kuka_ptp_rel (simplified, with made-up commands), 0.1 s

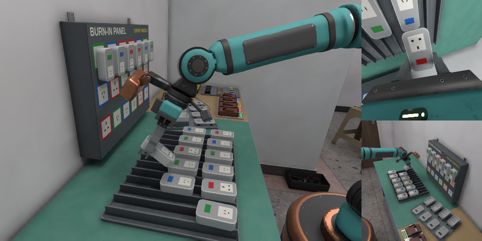R joints 8 11 95 10 47 9, 859 -78 154, 47 7 -88, 31 92 24, 53. Camera 927 427 437, -25 -89 -39, -97 25 4

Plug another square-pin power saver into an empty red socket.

PTP_REL {A1 1.16, A2 -0.79, A3 1.28, A4 0.99, A5 -4.24, A6 -1.96}
GRIP(46.7)
